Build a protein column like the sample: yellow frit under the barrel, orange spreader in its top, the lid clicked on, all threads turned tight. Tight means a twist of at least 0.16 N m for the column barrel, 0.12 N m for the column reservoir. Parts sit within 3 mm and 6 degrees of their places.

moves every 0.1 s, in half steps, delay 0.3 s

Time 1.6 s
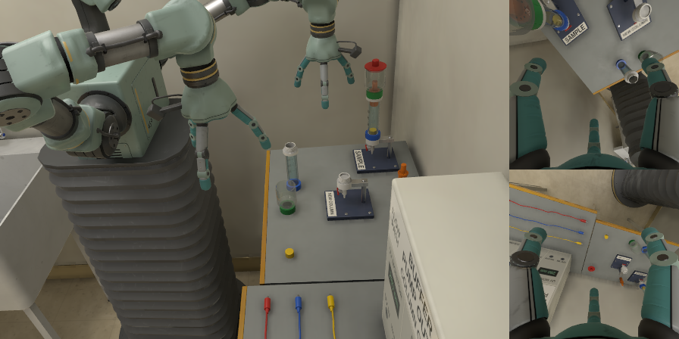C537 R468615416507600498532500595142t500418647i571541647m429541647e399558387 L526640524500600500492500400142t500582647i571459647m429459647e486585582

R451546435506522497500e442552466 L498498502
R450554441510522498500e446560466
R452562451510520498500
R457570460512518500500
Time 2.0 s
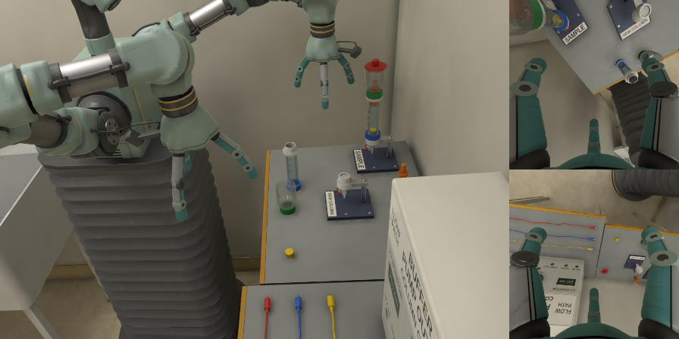C537 R461621403509600500545496589142t500418647i571541647m429541647e387566381 L526640524500600500492500400142t500582647i571459647m429459647e486585582

R461576472512514500500
R469580483514512502500e475582467
R475584496514506502500e485588468
R483586509514504502500e497592468
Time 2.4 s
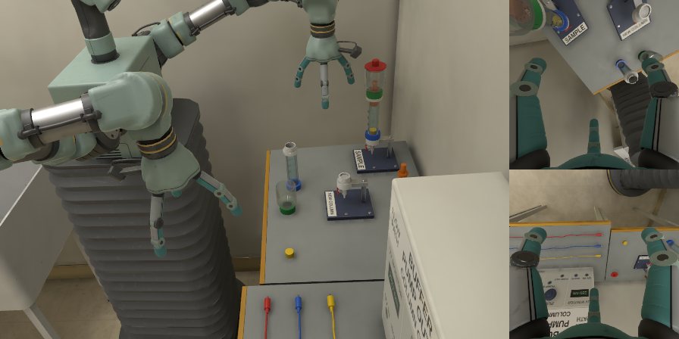C537 R455630395511599505554490584142t500418647i571541647m429541647e379576376 L526640524500600500492500400142t500582647i571459647m429459647e486585582

R489586520512500502500e506590471
R495584531512496502500e514588474
R502580540512492502500e531586477
R507576547510488502500e541584479
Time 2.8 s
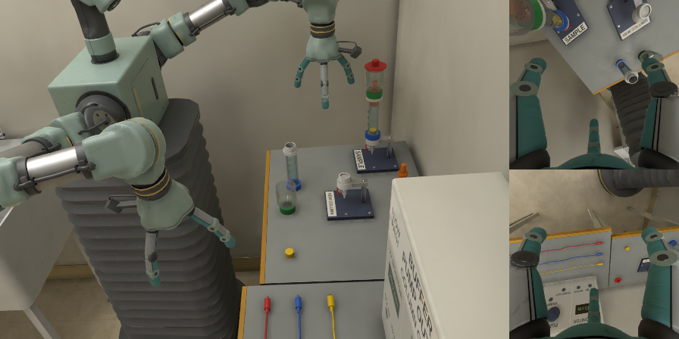C537 R450647394510598514559482579142t500418647i571541647m429541647e375593370 L526640524500600500492500400142t500582647i571459647m429459647e486585582

R513570555509484503500e548578480
R515562558507482503500e554568484
R516556562504480501500e561556487
R518548562502480502500e565548490
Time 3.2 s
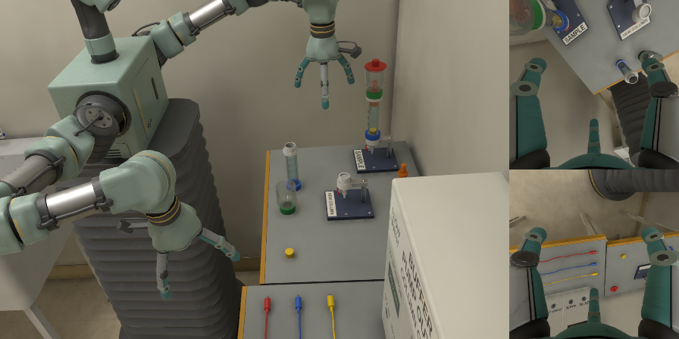C537 R450659399509597521556478580142t500418647i571541647m429541647e378604367 L526640524500600500492500400142t500582647i571459647m429459647e486585582

R518542562498478500500
R517534558496478501500
R514530554494476501500e571522499 Le501500494
R514524550494476499500e569512499
